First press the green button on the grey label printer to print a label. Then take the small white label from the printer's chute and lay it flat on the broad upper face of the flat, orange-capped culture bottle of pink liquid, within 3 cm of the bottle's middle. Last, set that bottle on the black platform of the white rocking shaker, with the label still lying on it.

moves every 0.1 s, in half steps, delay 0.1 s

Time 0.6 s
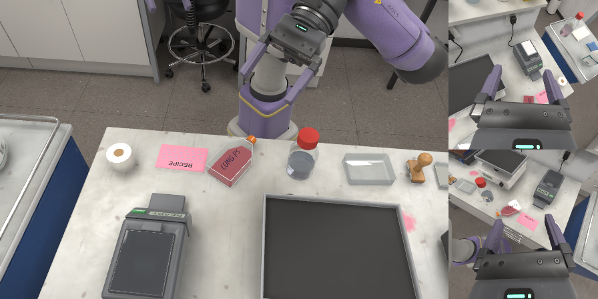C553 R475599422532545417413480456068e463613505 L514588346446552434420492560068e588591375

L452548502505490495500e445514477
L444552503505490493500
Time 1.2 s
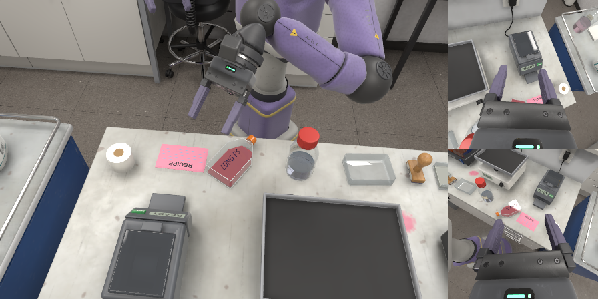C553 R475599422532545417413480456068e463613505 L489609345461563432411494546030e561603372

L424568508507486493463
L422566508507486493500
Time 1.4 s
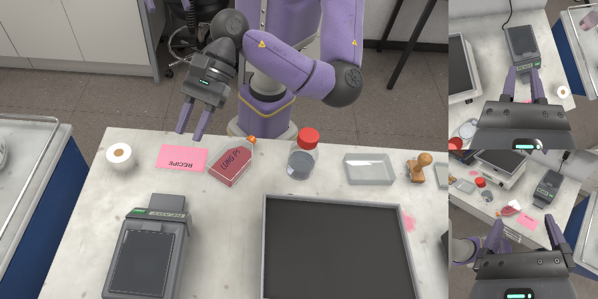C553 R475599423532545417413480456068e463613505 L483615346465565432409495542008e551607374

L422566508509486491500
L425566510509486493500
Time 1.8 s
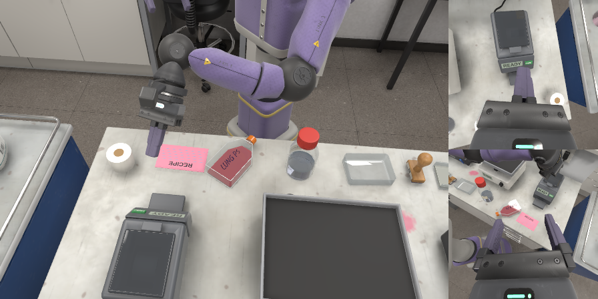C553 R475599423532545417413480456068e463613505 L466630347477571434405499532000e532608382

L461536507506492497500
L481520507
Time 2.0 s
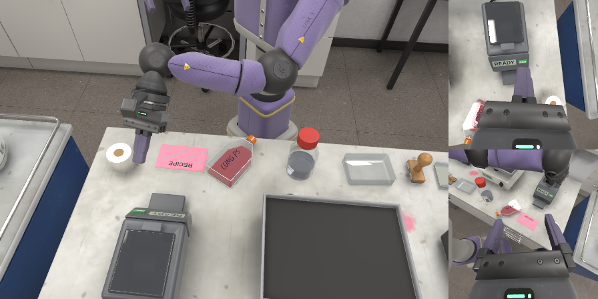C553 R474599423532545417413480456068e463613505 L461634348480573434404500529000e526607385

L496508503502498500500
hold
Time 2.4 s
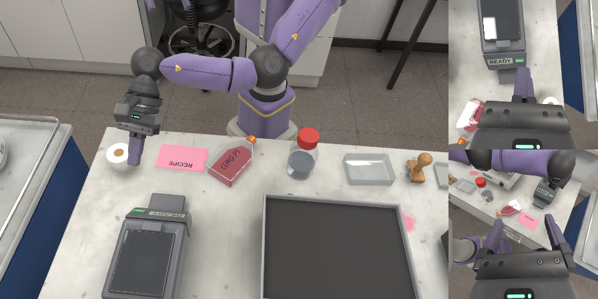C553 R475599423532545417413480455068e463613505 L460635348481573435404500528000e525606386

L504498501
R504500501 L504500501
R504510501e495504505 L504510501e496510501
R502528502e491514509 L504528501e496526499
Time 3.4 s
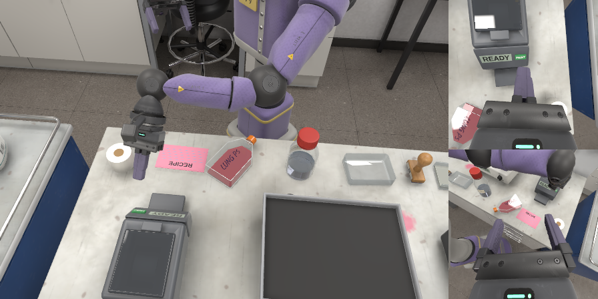C553 R475612423532545417413480455068e460621510 L460648348481573435404500528000e525619384

hold
hold
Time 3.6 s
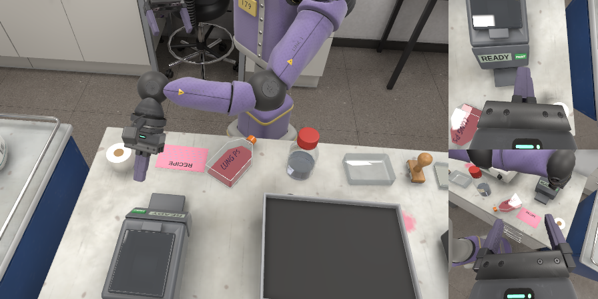C553 R475612423532545417413480455068e460621510 L460648348481573435404500528000e525620384

hold
hold
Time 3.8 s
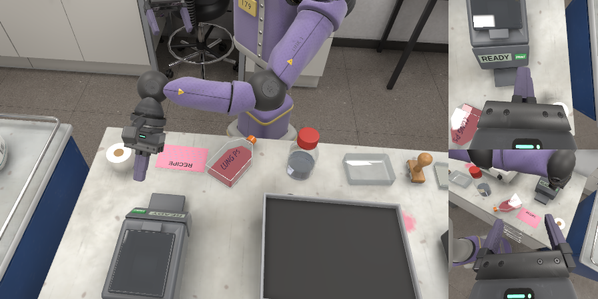C553 R475612423532545417413480455068e460621510 L460648348481573435404500528000e525620384

L503516494
L502536484
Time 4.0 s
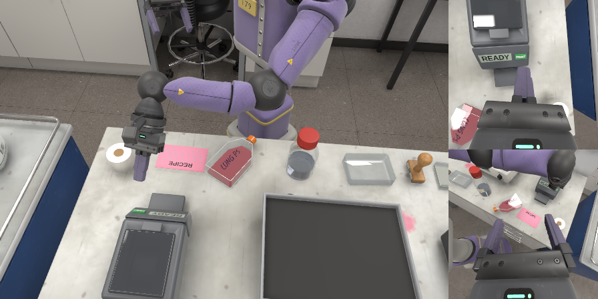C553 R475612423532545417413480455068e460621510 L460650347481573435404500528000e525620384

L501552474
L500560470500498500500
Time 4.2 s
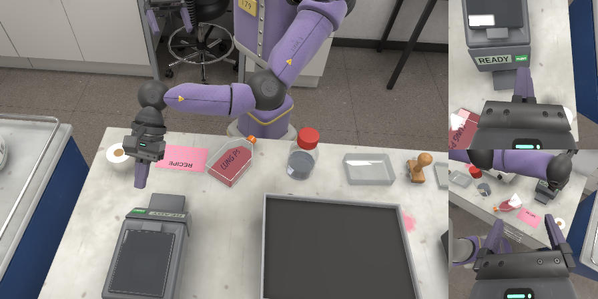C553 R475612423532545417413480455068e460621510 L459656344481573435404500528000e524620386

L498550472
L497532478
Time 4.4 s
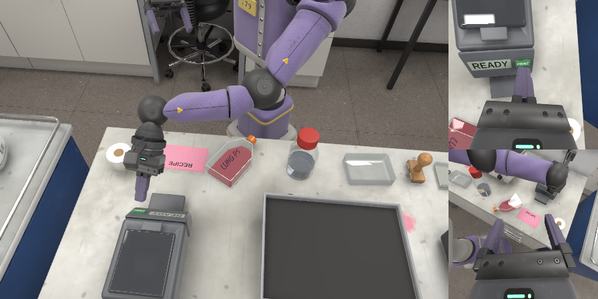C553 R475612423532545417413480455068e460621510 L458663340482573434404501527000e521620388

L500518484
L503512490
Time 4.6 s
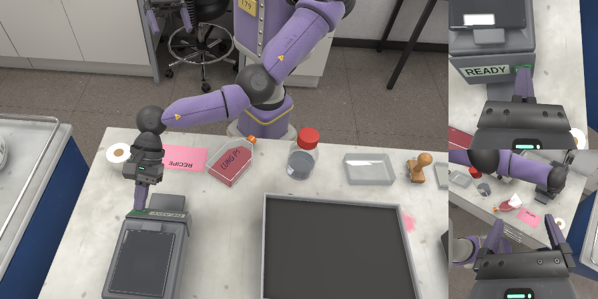C553 R475612423532545417413480455068e460621510 L458664339482573434404501527000e519619389

L503506494
hold
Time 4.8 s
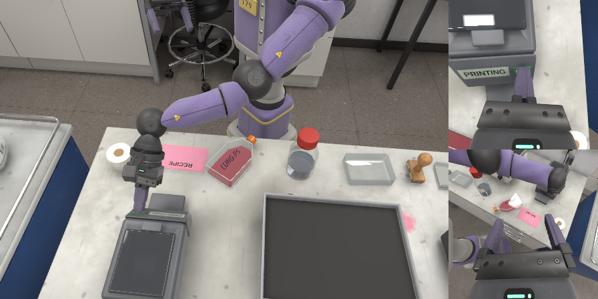C553 R475612424532545417413480456068e460621510 L458664339482573434404500527000e517617390

hold
hold
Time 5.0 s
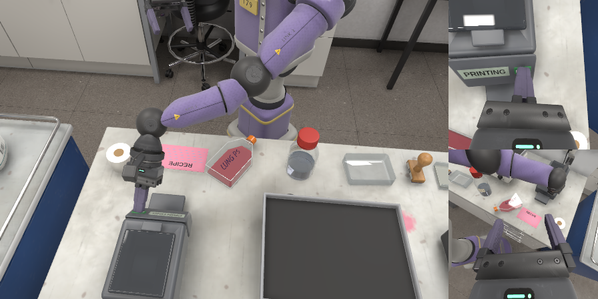C553 R475612423532545417413480455068e460621509 L458664339482573434404501527000e517617390

L507492507500500502500
L511482519500500502515
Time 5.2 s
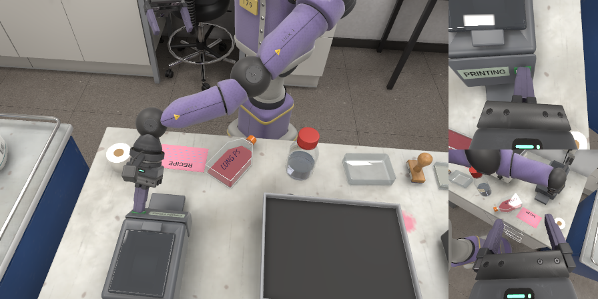C553 R474613423532545417413481455068e460621509 L458664339482573434404500527000e518618389

L518482526502498500500
L524490531502494500500
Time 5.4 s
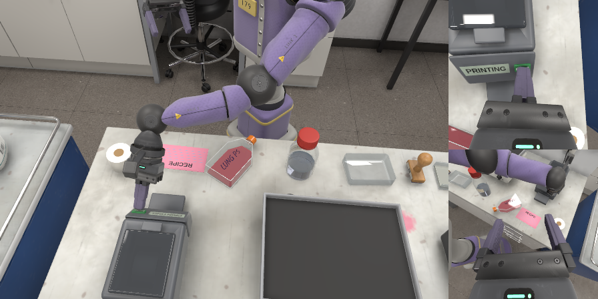C553 R474613422532545417413481455068e460621509 L459662342483574435403500526005e522621387

L526500529502492500500
L523510523502492500500
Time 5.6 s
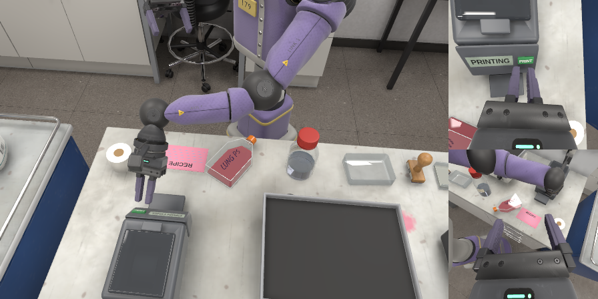C553 R475612423532545417413480455068e460621510 L462663345485574434403500523015e524623387

L523514519502492500500
L520514517502492500500
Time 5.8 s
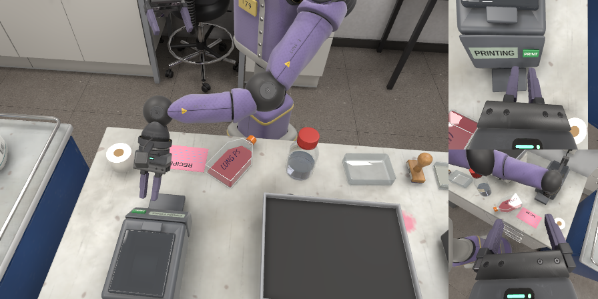C553 R475612423532545417413480455068e460621510 L463664347486574434402500520015e525624387

L520516517502492500500
L522516517502492500500
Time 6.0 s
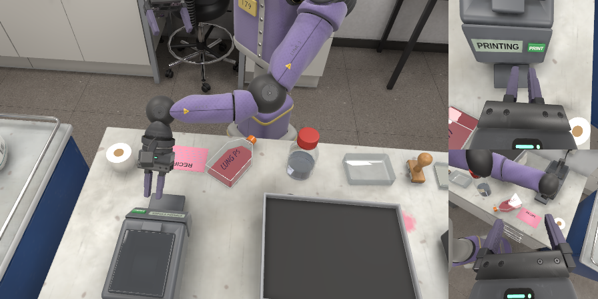C553 R475612423532545417413480455068e460621510 L465666348488575435402500517015e527626388

L523516519504492499500
L521514519504492499500
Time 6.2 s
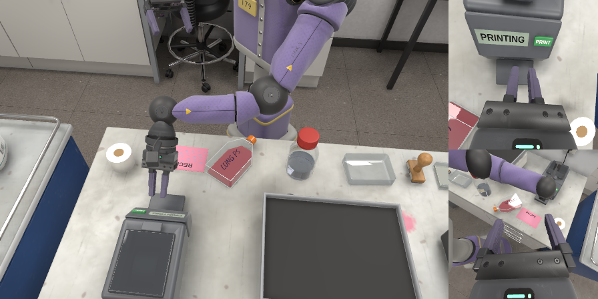C553 R475612423532545417413480455068e460621510 L467668350490576435401500515015e528627388

L520514517502492500500
L518512514502494500500
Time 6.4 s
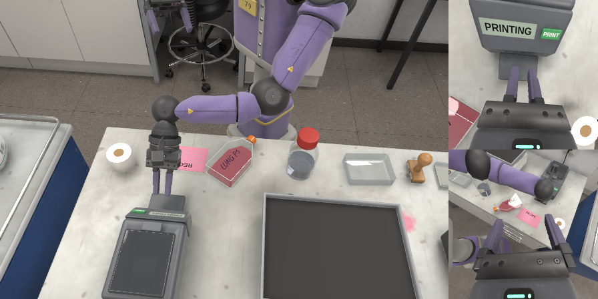C553 R475612423532545417413480455068e460621510 L469670353493576436401500511015e529629389

L513506508502496500500
hold
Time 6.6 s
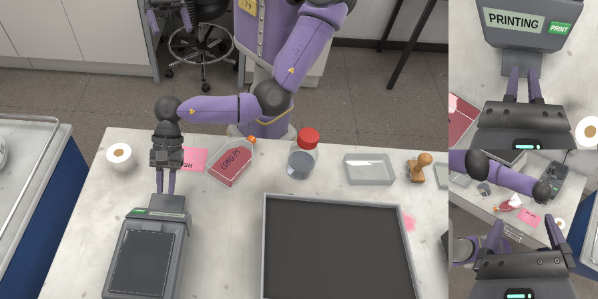C553 R475612423532545417413480455068e460621510 L470670353494577436400500510015e529629389

hold
hold
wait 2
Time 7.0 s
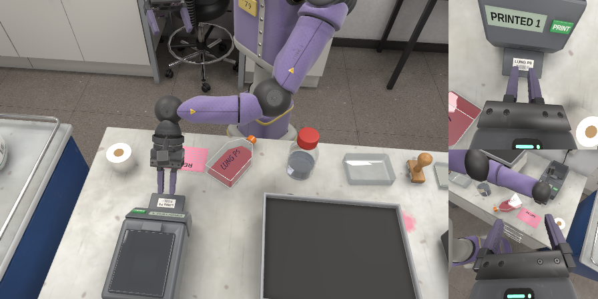C553 R475612423532545417413480455068e460621510 L470670353494577436400500510015e529629389

L506498501
hold
L504498501
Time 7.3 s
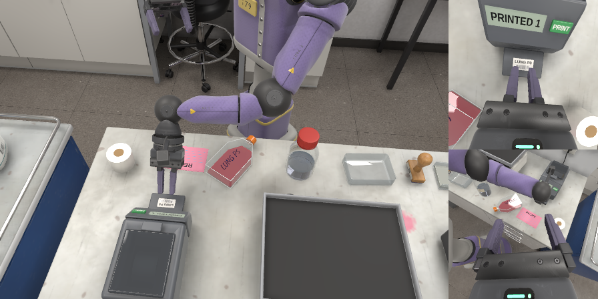C553 R475612423532545417413480455068e460621510 L471670353494577436400500510015e530629389

hold
hold
L500504486
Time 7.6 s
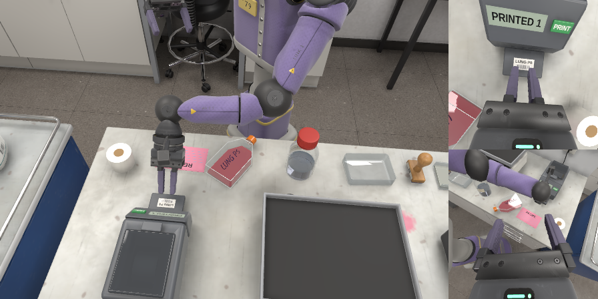C553 R475612423532545417413480455068e460621510 L470671353494577436400500510015e530629389

L498512472
L500514466
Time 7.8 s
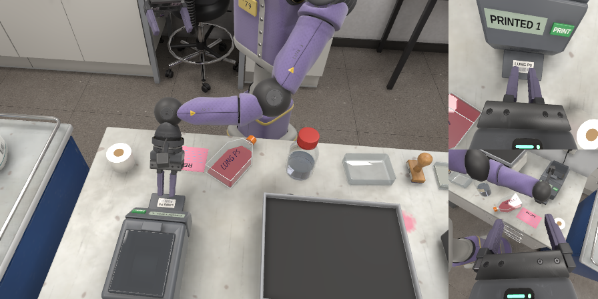C553 R475612423532545417413480455068e460621510 L470672349494577436400500510015e528628389

L500514468
L501516480
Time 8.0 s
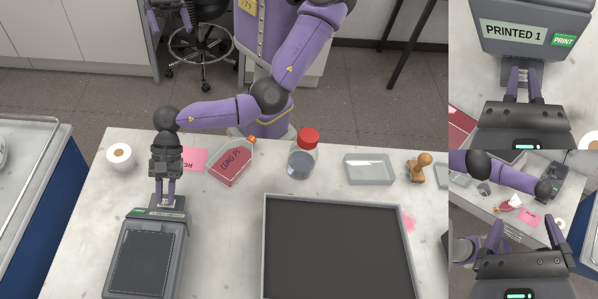C553 R475612423532545417413480455068e460621510 L469674346494577436400500510015e527627389

L501514494
L503506508
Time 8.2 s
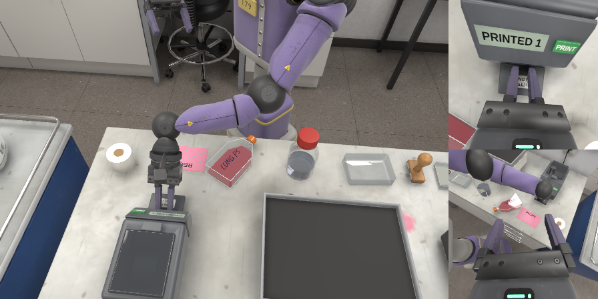C553 R475612423532545417413480455068e460621510 L469675346494576436400500510015e526627390

L506504517
L507504521
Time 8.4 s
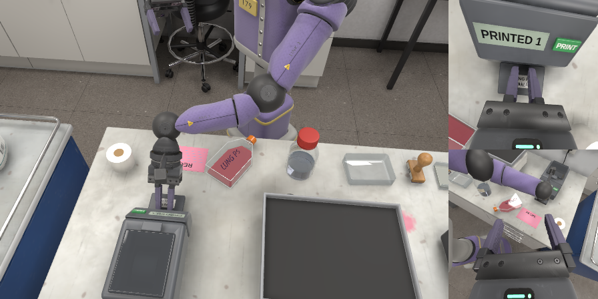C553 R475612423532545417413480455068e460621510 L469675347494576436400500510015e526627390

L507504523
L507504521
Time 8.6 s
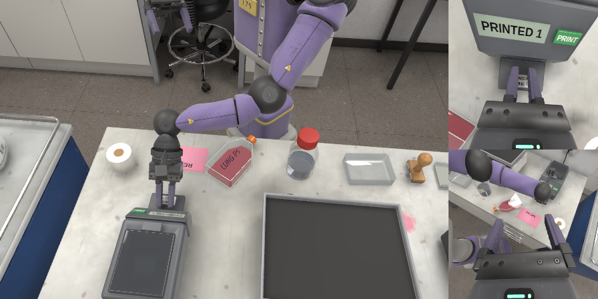C553 R475613423532545417413480455068e460621510 L469675349494576436400500510015e527628390

L507502519
L506498511
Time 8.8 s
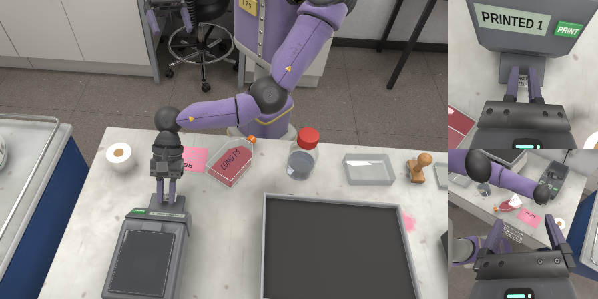C553 R475613423532545417413480455068e460621510 L470675351494576436400500510015e528629390

L505492505502500500535
hold
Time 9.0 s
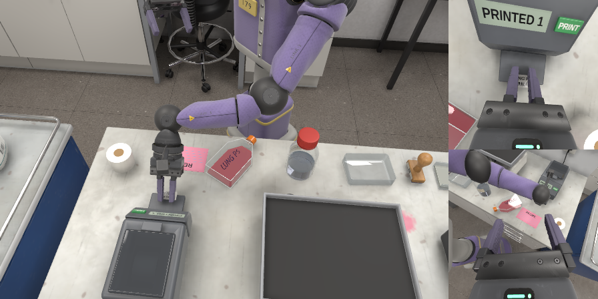C553 R475613423532545417413480455068e460621510 L470675351494577436401500510016e528629390

L504494503
hold
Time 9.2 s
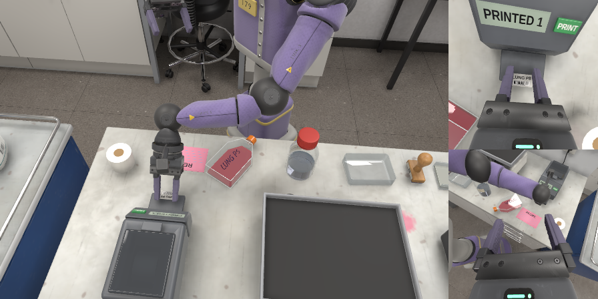C553 R475612423532545417413480455068e460621510 L470674352494577436400500510045e528629390

hold
hold
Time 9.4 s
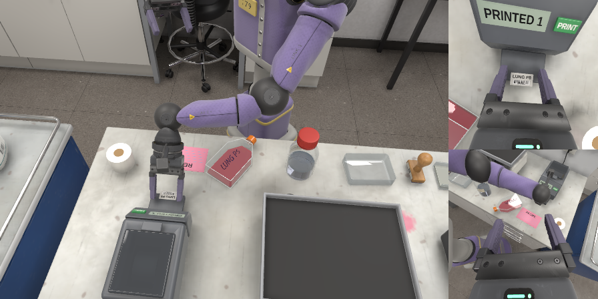C553 R475612423532545417413480455068e460621510 L470674352494577436400500510050e528629390

L504498503
L504498516
L505500526
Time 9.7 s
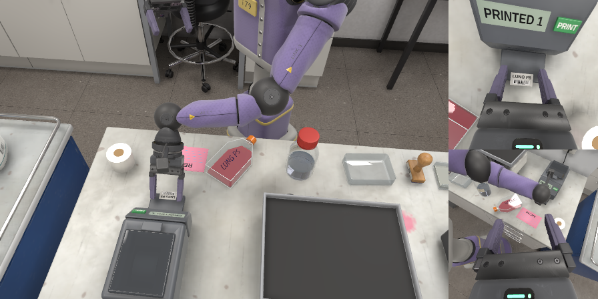C553 R475612423532545417413480455068e460621510 L470674352494577436400500510050e528630390

L507506523
L506510513
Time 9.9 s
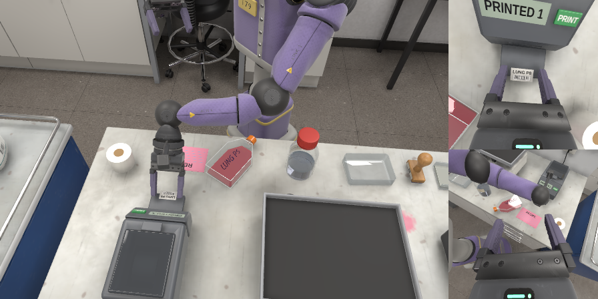C553 R475612423532545417413480455068e460621510 L470675356494577436401500510050e529631391

L503506506
hold
